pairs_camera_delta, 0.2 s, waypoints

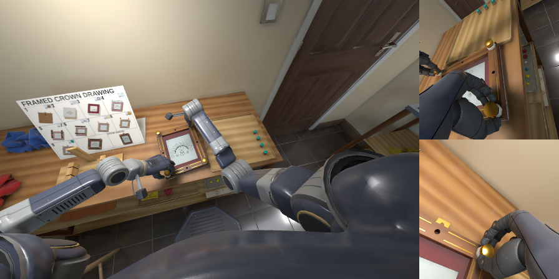R -114 -95 783, -2 54 84, -28 -81 51, 16, tips 16 30 124, 23 59 125, 6 64 126, -10 40 62, -21 40 55. L -194 154 628, 0 54 84, -76 54 -35, 25, tips 15 -27 125, 24 -67 125, 6 -68 125, -10 -40 60, -21 -40 54. Base. Head -13 57. Camera 1467, 0 -54 -84

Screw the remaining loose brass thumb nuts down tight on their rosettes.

R: position x=+2 y=+1 z=+1 rotation rx=-0.1 ry=+11.0 rz=+16.1 grip=-15 thumb thumb_x=-1 thumb_y=+6 thumb_z=-2 index index_x=+0 index_y=-3 index_z=-1 middle middle_x=+0 middle_y=-7 middle_z=-3 ring ring_x=+0 ring_y=+0 ring_z=-3 little little_x=+1 little_y=+0 little_z=-1 | L: position x=+0 y=+0 z=+1 rotation rx=+0.0 ry=-10.2 rz=-16.0 grip=-1 thumb thumb_x=+0 thumb_y=+0 thumb_z=+0 index index_x=+0 index_y=+0 index_z=+0 middle middle_x=+0 middle_y=+1 middle_z=+0 ring ring_x=+0 ring_y=+0 ring_z=+2 little little_x=+0 little_y=+0 little_z=+2 | base forward=+0 left=+0 turn_left=+0.0 | head pan=+0.1 tilt=-0.1
